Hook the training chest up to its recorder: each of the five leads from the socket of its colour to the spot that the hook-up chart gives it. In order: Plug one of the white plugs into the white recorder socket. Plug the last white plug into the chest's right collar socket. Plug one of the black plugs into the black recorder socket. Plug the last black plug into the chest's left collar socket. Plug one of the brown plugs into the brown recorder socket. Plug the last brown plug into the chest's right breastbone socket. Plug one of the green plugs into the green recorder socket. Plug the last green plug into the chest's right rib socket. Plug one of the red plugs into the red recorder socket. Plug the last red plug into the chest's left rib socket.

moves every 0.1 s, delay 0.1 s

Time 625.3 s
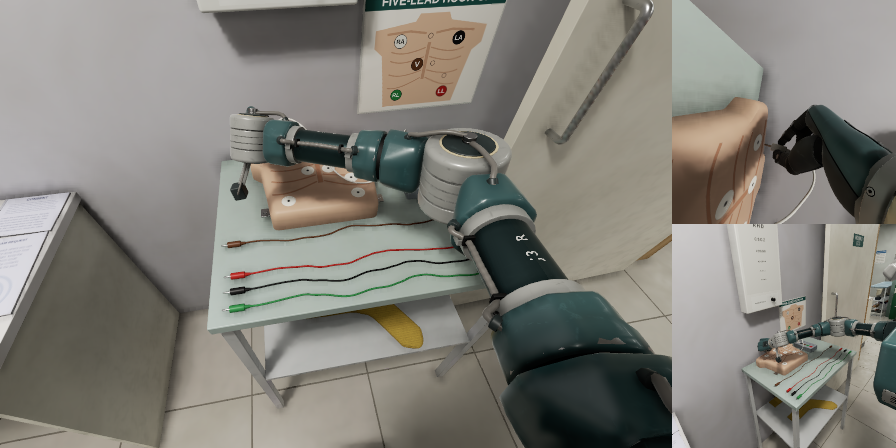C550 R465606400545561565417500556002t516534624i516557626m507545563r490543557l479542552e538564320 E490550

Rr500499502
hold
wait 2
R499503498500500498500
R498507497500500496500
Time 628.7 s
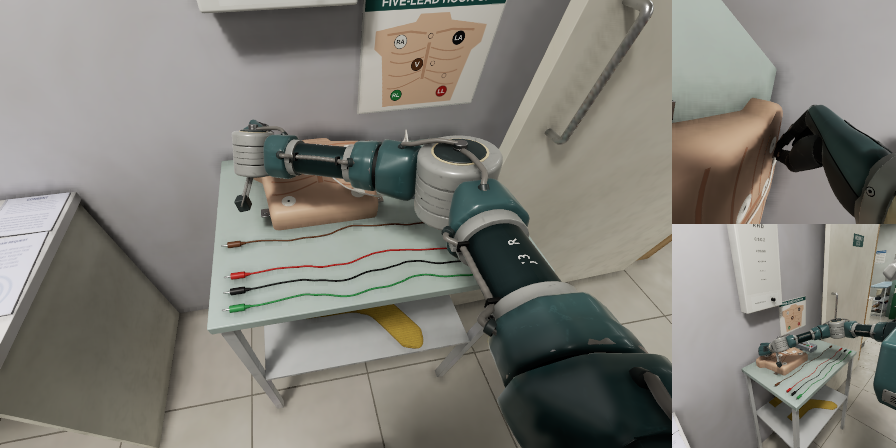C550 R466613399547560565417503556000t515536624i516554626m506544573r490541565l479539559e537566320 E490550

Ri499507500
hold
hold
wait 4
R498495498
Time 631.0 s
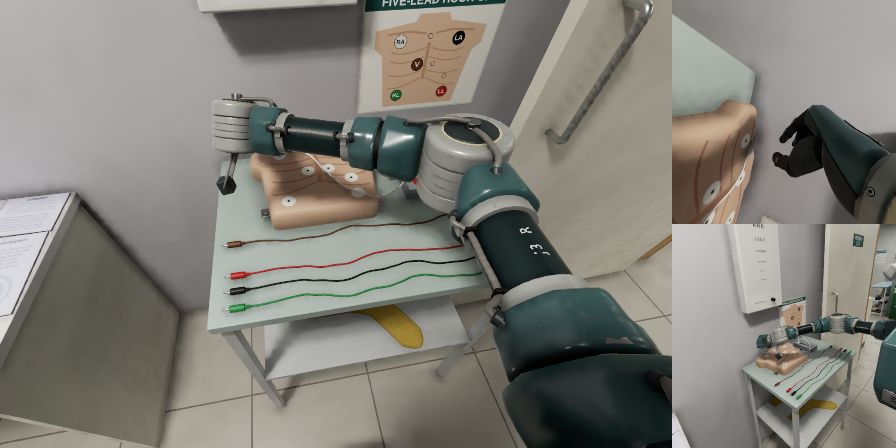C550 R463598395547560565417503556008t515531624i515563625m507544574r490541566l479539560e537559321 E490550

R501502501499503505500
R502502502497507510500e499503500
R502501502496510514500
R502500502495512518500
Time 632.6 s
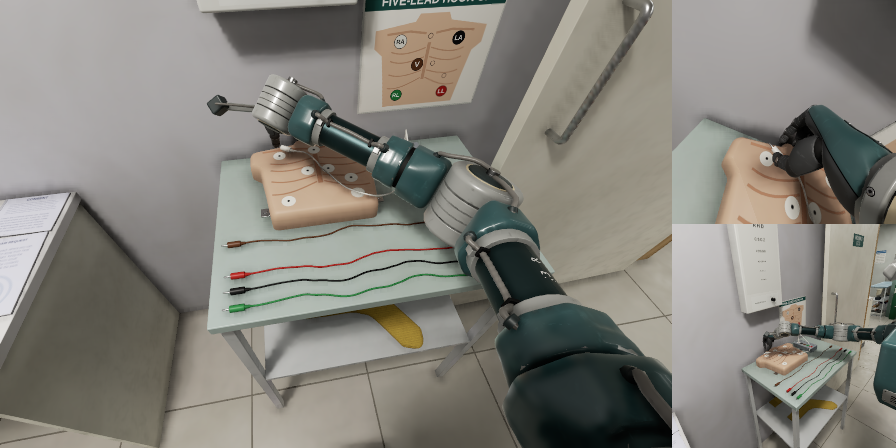C550 R467603399484596524499475597008t515531624i515563625m507544574r490541566l479539560e544575318 E490550

R504504502494515523500
R504504502494515523500
R505504501494515523500
R505504501494513519500
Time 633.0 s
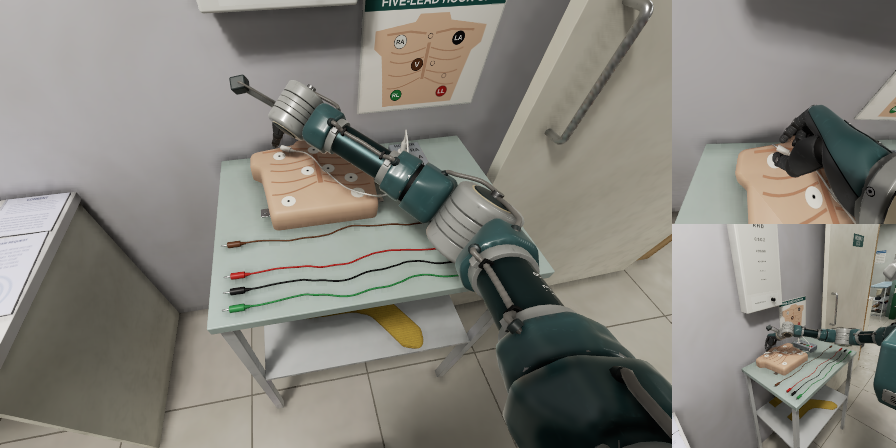C550 R468605401457587523528488595008t515531624i515563625m507544574r490541566l479539560e546582316 E490550

R504504502496511515500
R503506503498506509500
R503507504499502504500
R504505504e501498501
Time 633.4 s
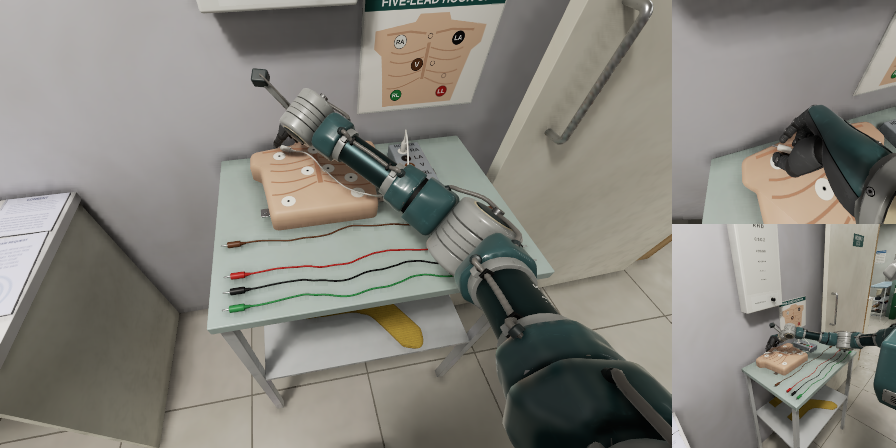C550 R469607402444579525541500591008t515531624i515563625m507544574r490541566l479539560e547587313 E490550

R501502501
hold
R499500498
hold
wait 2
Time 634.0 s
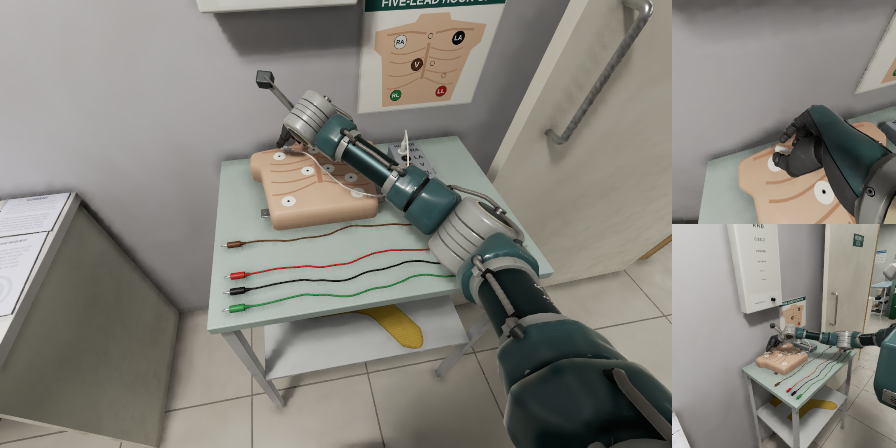C550 R470608403444579525541500591008t515531624i515563625m507544574r490541566l479539560e548587313 E490550

R501504501501500499500
R502510504
R501514503
R500513501500500499500
R500510500
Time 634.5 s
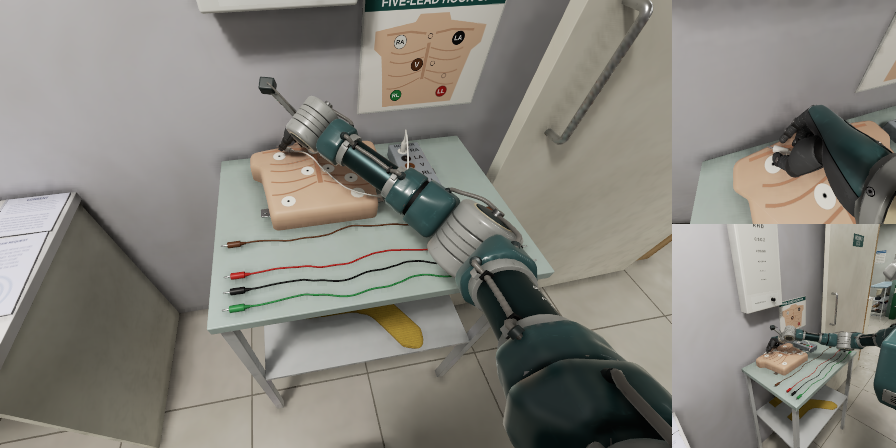C550 R471612404444579525541499591008t515531624i515563625m507544574r490541566l479539560e547588313 E490550

R500507499t500502500i500497500
R500505499t500505500i501495500
Ri501495500
Rt499504500i501494500
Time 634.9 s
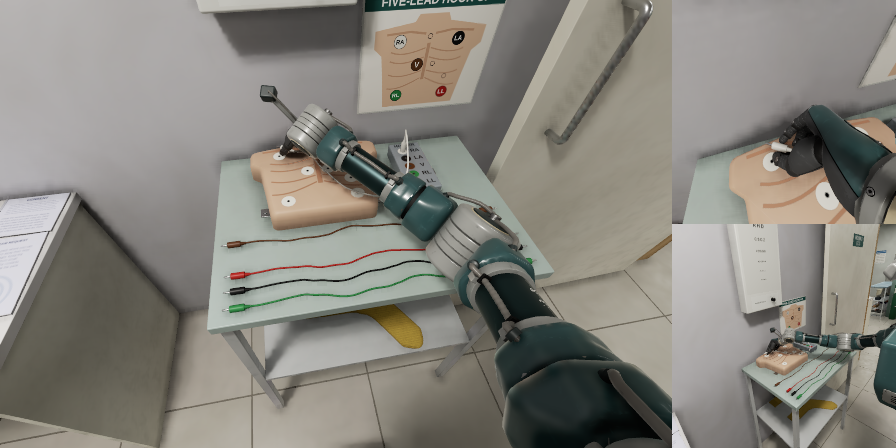C550 R471615405445579526541499591006t516532624i515561626m507544574r490541566l479539560e547590312 E490550

Rt498504500i500494500
Rt499501499i500498499
R499503499t499506498i500494498m500500499r500500499l500500499
Rt500511496i502491496m500500497r500500497l500500497
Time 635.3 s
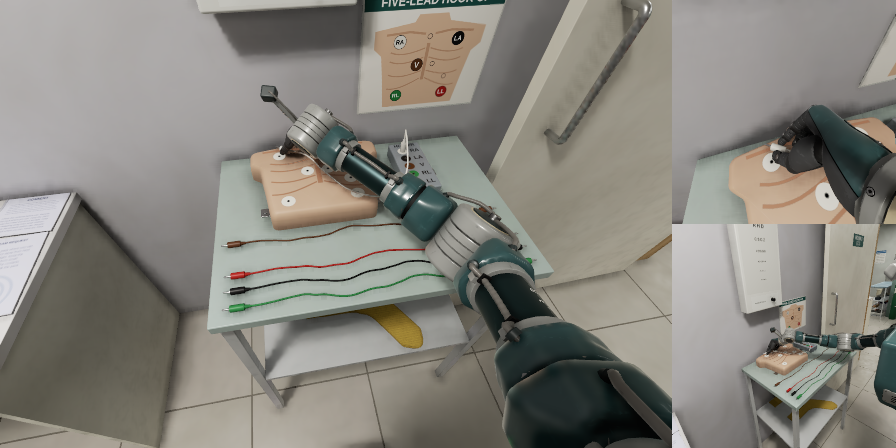C550 R471615405445579526541499591002t516533625i516558626m507544574r490541566l479539560e547590313 E490550

Rt500512496i502489496l501500497
Rt500512496m500500497r500500497
Rt499511497m500500497r500500497l501501498
Rm500500497l501501498
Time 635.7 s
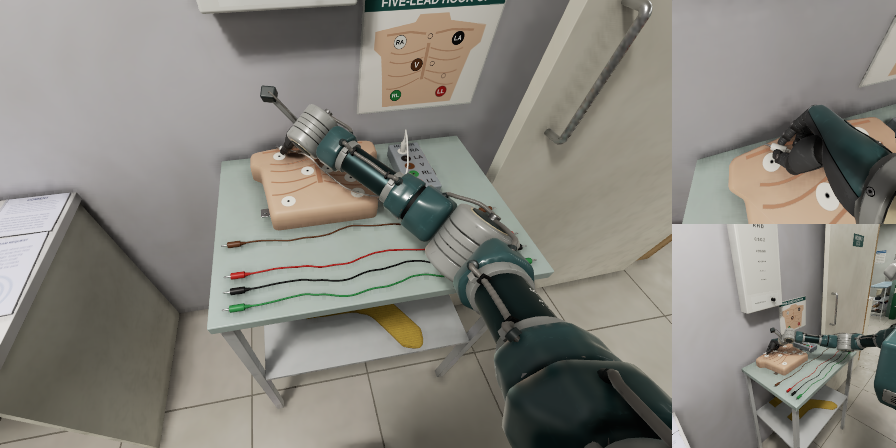C550 R471615405445579526541499591001t517535624i516557625m507544571r490540563l479539557e547590313 E490550

R500499498
R499494498m500500497r500501497l500500498
R499485498
R498478498501498498500t501508498i501493498m500500497l500500498
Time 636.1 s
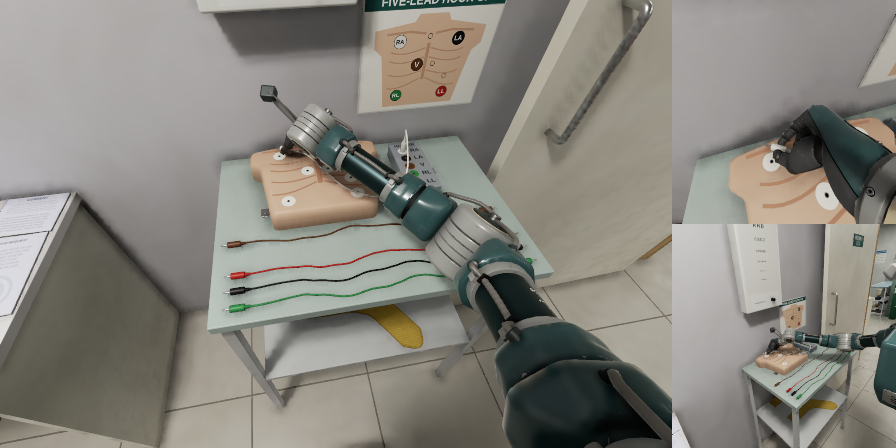C550 R471615405445580525541499591001t516535624i516557625m507544568r490541560l479540555e547589312 E490550

R498480498503494492500t501505499i500496499m500500497r500501498l500501498
R496484498505490485500m500500499r500501499l500501499e498482508
R495488497506487480500r500501500e498480508
R495489497506485478500m500500502r500500501l500500501
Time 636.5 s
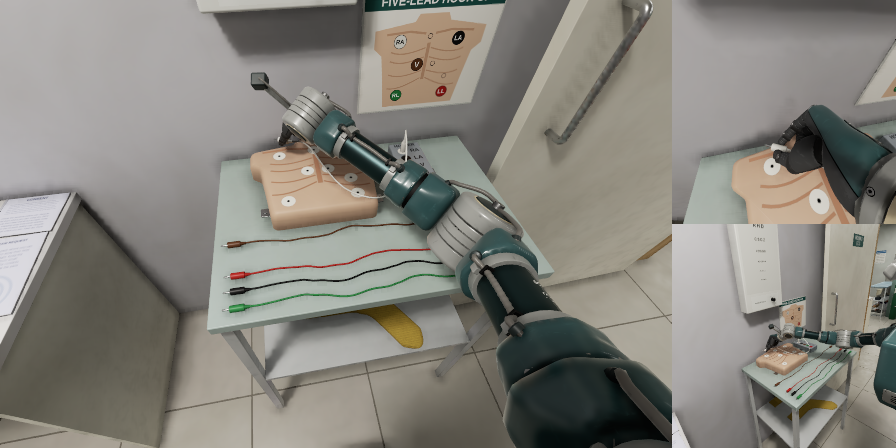C550 R470607404452584524533492594001t515535624i516558626m507544565r490542557l478541552e547584315 E490550

R495491496506484476500
R494491496507484476500
R493491495507484476500
R493492494507484477500
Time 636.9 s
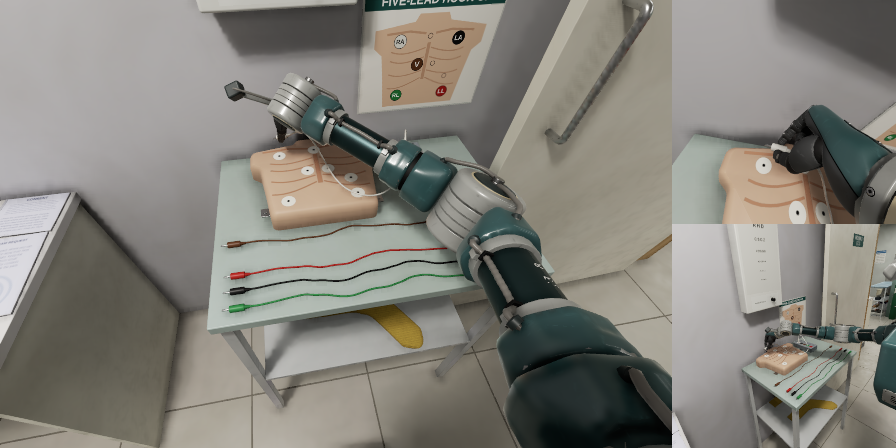C550 R469604403477594524506476597001t515535624i516558626m507544566r490542558l478541553e545577318 E490550

R493492493507484477500
R493493493507484476500e494484504
R492494493507484476500e492484504
R492496492507484477500e494486503
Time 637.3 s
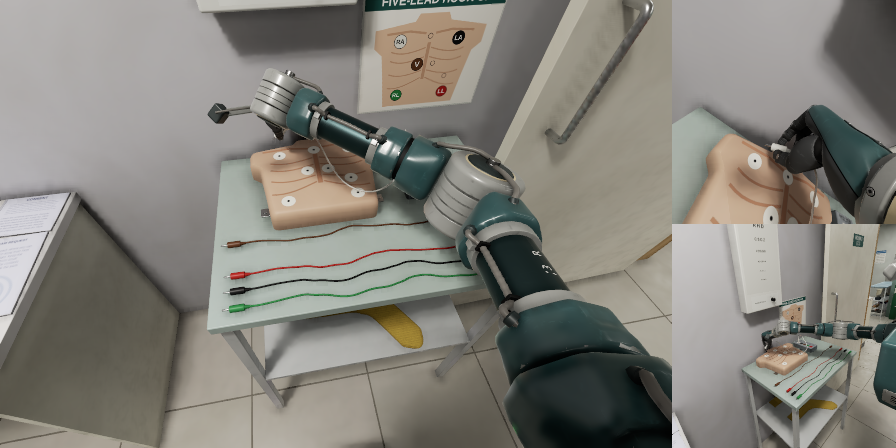C550 R468600402504595531474471592001t516535624i516558626m507544567r490542558l478541553e543570319 E490550

R492498491507484477500
R492498490507484477500
R491500490507485476500
R492501491507485476500
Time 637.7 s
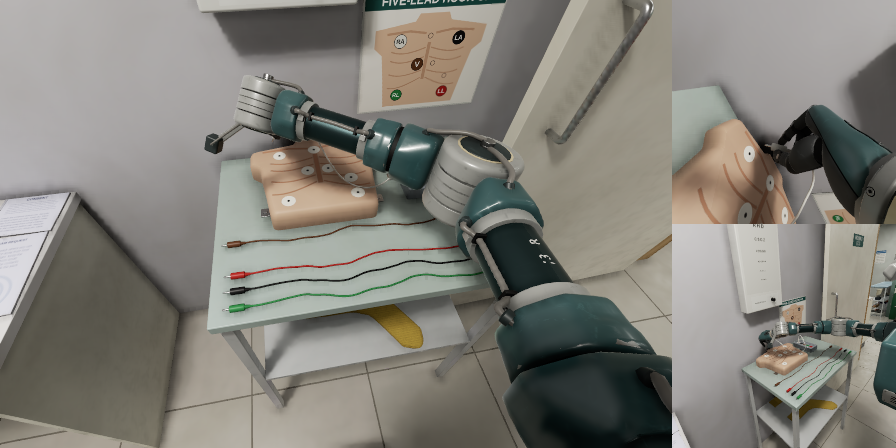C550 R466599399526586544444476580001t516535624i516558626m507544567r490542558l478541553e541565320 E490550

R493506492507484477500
R496509495506484478500
R499513499505488482500
R501515503504492487500e496499500
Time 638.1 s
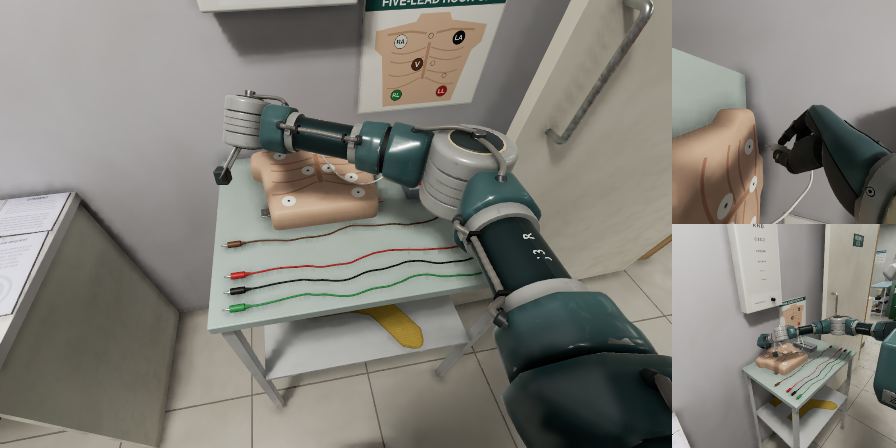C550 R464601397541569560422492562001t516535624i516558626m507544567r490542558l478541553e539563321 E490550

R503516504502496493500
R503512504
R502508502
hold
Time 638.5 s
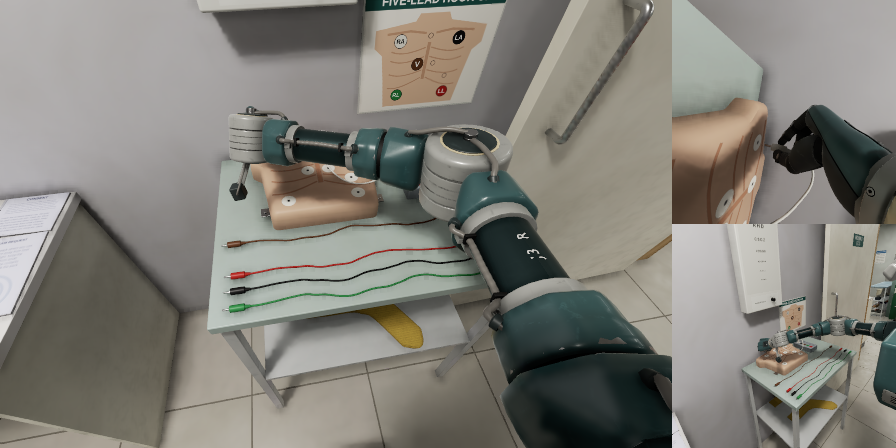C550 R465606399545561565417501556001t516535624i516558626m507544567r490542558l478541553e538563321 E490550

hold
Rt502505498r500500501l501499501
hold
hold
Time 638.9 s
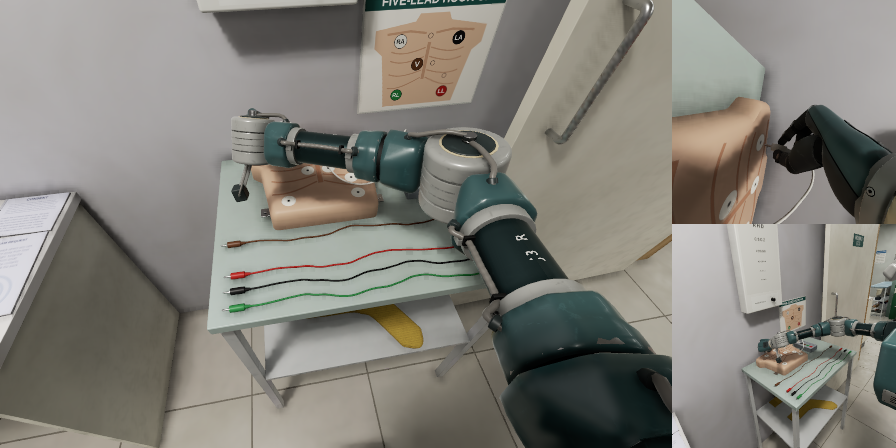C550 R465607399545561565417500556001t516535624i516558626m507544567r490542559l478541553e538564321 E490550

hold
hold
hold
R498502498499499498500t499504499
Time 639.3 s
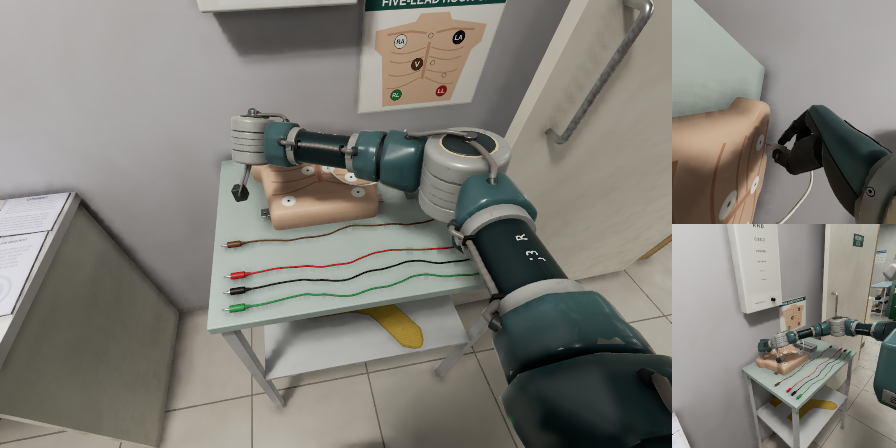C550 R465607400545562565418500557001t517535624i516558626m507544567r490542559l479540554e538564321 E490550

R498504498499499497500
R498504498499500497500m500500501
R499504499
R499504499r500500501
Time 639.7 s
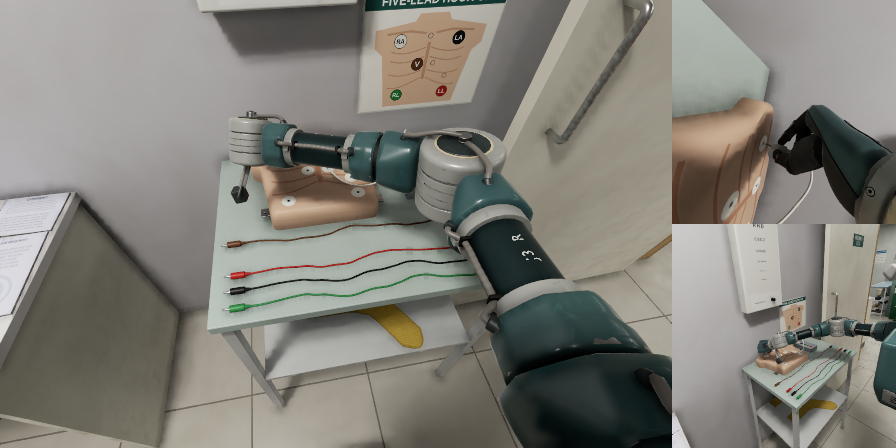C550 R465609399546561564417504556001t516535624i516558626m507544567r490542559l479540554e537564320 E490550

R500504499
hold
R500501498
R499501498
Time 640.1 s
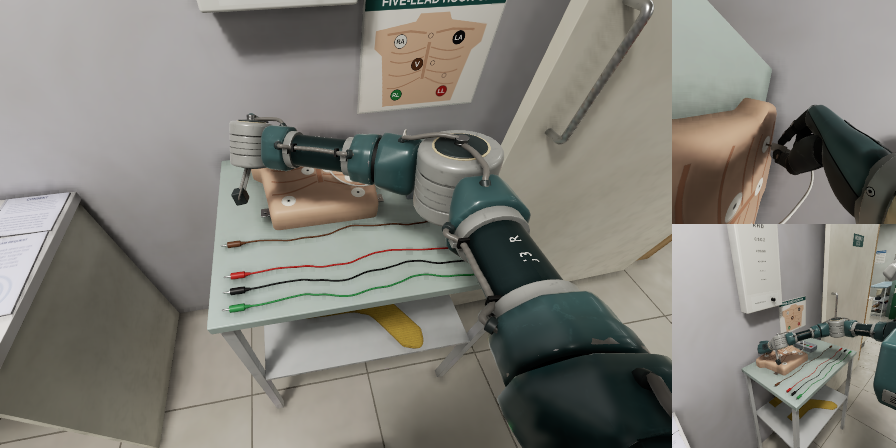C550 R465610399547561564417504556002t516535624i516558626m507544567r490542560l479540554e536565320 E490550

hold
hold
hold
hold
R500502500t501506499i501493498
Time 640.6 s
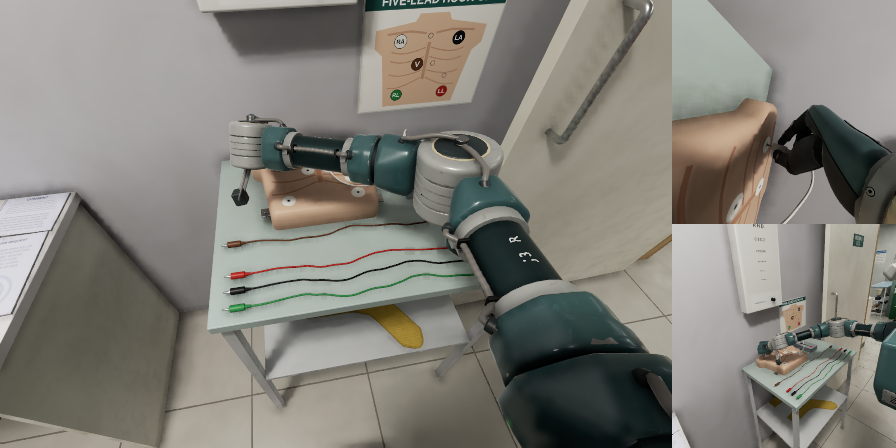C550 R465610399547561564417504556001t516535624i516558626m507544567r490542560l479540554e536565320 E490550

R501504500i501492497m500500499r499500498l500501499
R501505499t501508498i501491497m500500498
R501506499t502509497i502490496m500500497r500501497l500501498
R500504499t500507498i501494498m500500497r500501498l500501498
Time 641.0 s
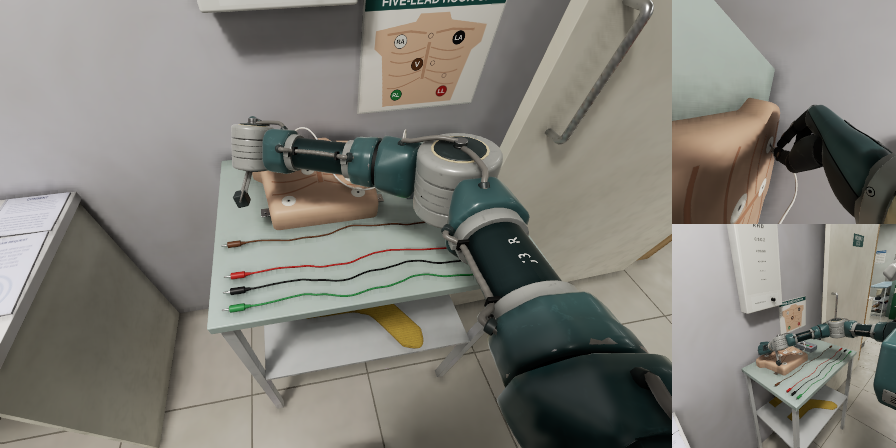C550 R465612399547561564417504556000t517539623i517551624m507544566r490542559l478541553e536565320 E490550

Rt499507498i501494498r500501498
R499500499t498500501i499502502m499499510r500498509l501498507
Rt499501501i500501502
Ri500499501r500498508
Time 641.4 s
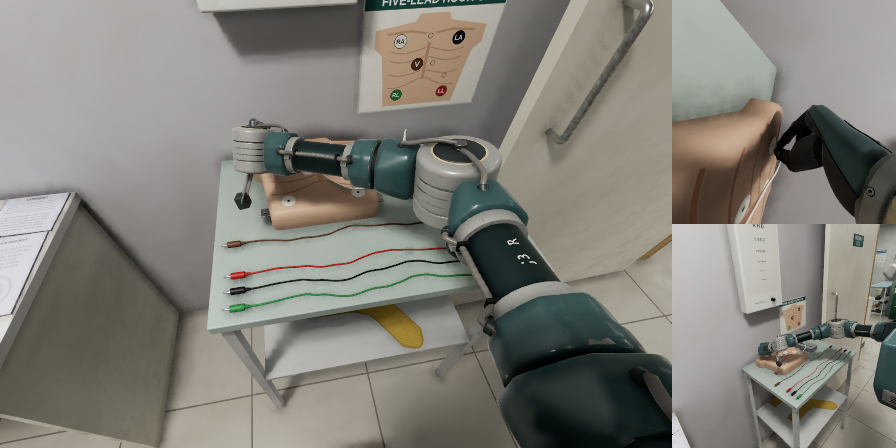C550 R465613400547561564417504556000t515540624i517553625m506543569r490541561l479540555e536566320 E490550

Rt500503500
Rt500503499i500496499
Rt501510497i502490496m500500498r500500498l500500499
Rt501511496i502488495m500500497r500500497l500500497
Rt500504499i501496499r500500498l501500498
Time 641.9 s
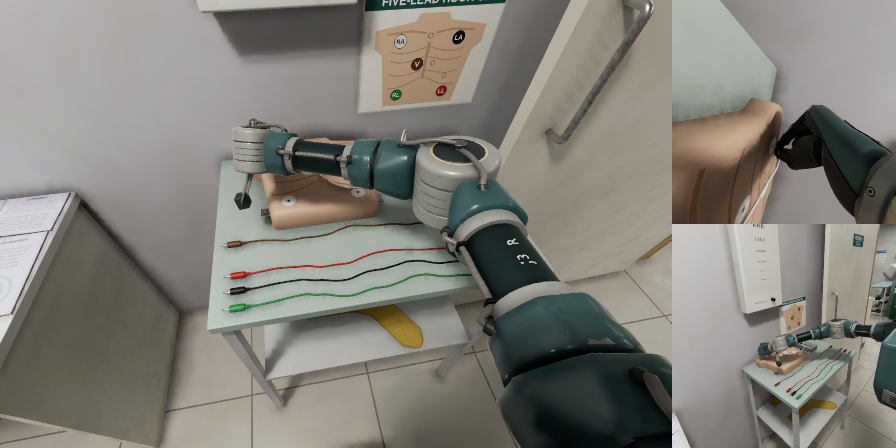C550 R465613400547561564417504556000t515541624i517551625m506543574r490540565l479539559e536566320 E490550

Rt500502499i500498499r500500499l501500499
R499498499t500496500i500504500m500500501r500500501l500500501
Rt500491500i499510500m500500502r500500502l500500502
Rt500491500i498514500
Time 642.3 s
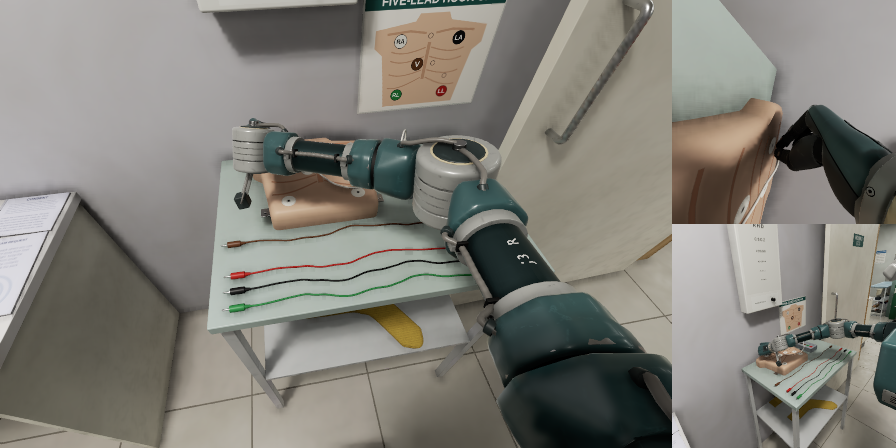C550 R465613400547561564417504556000t515538624i517551625m506543572r490540564l479539557e536566320 E490550

Rm500500502l500500502
hold
Rt500499500
hold
hold
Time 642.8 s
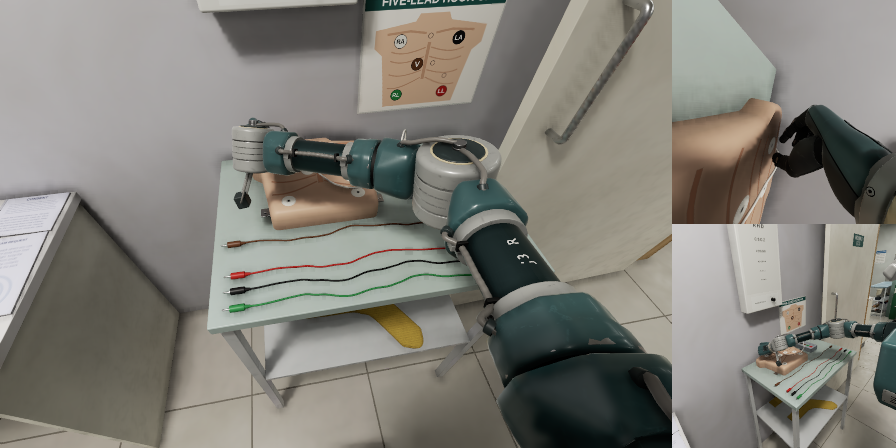C550 R465613400547561564417504556009t515530624i515564625m506543575r490540566l479539560e536566320 E490550

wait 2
R499493497
R498486496500501501500
R498481496500504504500
R499481497499508509500
R500484498498513515500
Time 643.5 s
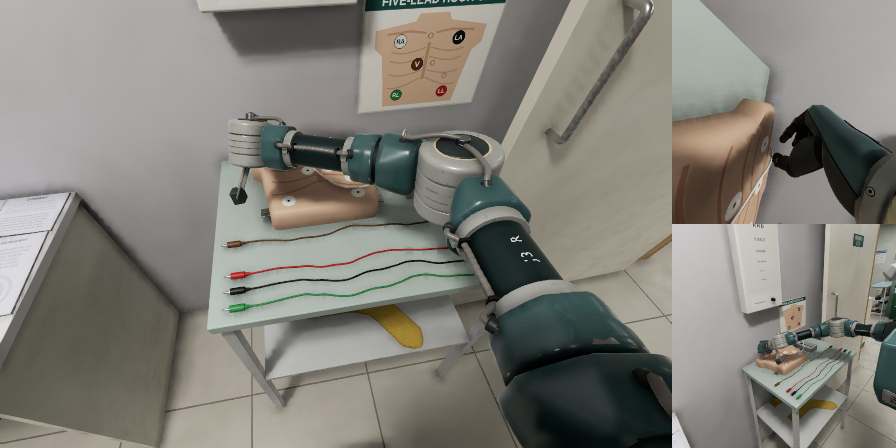C550 R465608399547562563419502558009t515530624i515564625m506543575r490540566l479539560e537564320 E490550

R501488500497517520500
R501492501496520523500
R502493501497520523500e497505499
R504493501497520523500
